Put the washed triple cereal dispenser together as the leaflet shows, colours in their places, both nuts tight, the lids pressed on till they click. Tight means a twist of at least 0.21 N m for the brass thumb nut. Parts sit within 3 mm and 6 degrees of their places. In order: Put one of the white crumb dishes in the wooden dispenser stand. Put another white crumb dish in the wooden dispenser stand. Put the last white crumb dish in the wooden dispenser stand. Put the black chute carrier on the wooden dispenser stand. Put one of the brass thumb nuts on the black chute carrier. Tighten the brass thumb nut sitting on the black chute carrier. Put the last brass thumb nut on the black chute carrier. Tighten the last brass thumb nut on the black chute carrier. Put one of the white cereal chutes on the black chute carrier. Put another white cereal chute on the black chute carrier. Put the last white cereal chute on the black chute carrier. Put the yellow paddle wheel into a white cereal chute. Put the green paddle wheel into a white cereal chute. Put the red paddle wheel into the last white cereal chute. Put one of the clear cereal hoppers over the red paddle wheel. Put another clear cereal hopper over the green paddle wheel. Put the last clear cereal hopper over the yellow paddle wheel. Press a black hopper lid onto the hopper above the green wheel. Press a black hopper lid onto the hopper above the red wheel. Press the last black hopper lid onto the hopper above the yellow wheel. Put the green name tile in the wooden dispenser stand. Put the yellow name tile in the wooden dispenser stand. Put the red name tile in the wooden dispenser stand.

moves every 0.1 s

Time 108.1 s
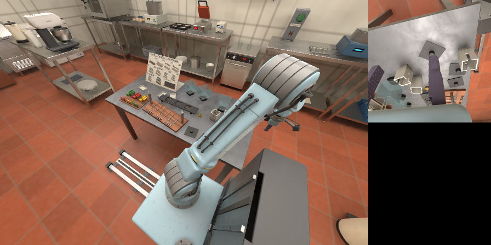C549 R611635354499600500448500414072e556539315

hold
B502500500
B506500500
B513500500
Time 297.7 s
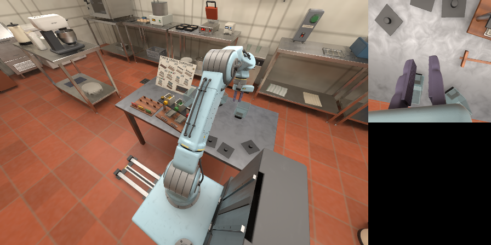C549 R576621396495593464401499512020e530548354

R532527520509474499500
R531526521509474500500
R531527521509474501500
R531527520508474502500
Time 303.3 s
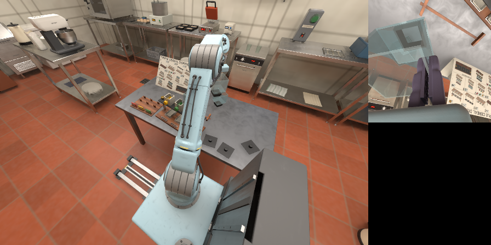C549 R542605430500600500401500484002e517544355

R459466498500515500500
R459466498500515500500
R460467498500515500500
R459466498500515500500
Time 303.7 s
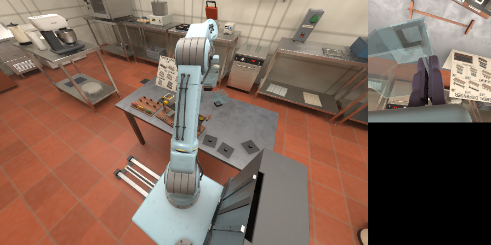C549 R524591429500600500400500507002e506538350

R459466498500514500500
R458467498500515500500
R456472497499516500500
R454476496499516500500
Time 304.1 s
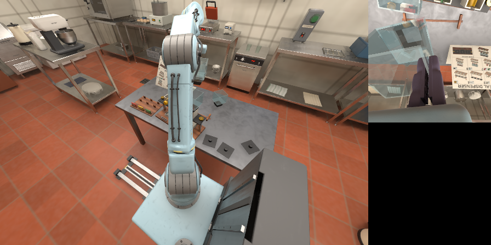C549 R505577428500600499405501531002e497536348

R455489494500516500500
R457502493500516500500
R462518493500514501500
R471532494500510500500e489495492
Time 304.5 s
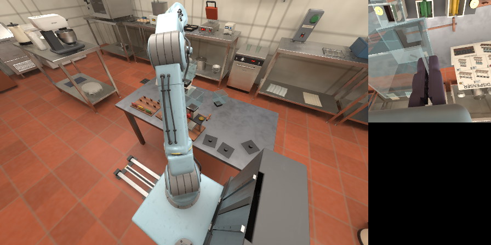C549 R488581425499600499414500551002e488534344

R478543495500508500500
R482547496500507500500
R484548496500506500500
R486545496500505500500
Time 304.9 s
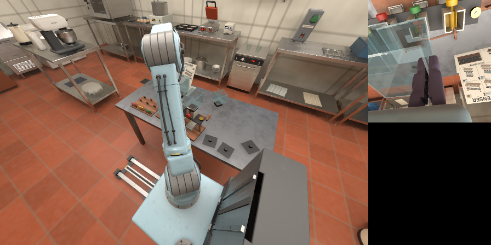C549 R480602423499600499419500559002e484534343

R490536497500504500500
R493525498
R496512499499501500500
hold
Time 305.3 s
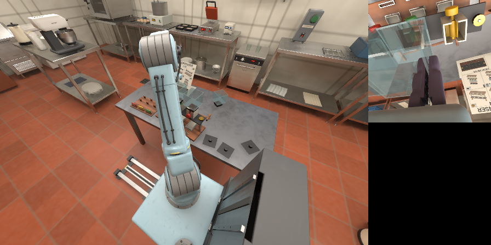C549 R477611422499600499421500562002e482535345

hold
hold
R506501505500500499500
R510502509
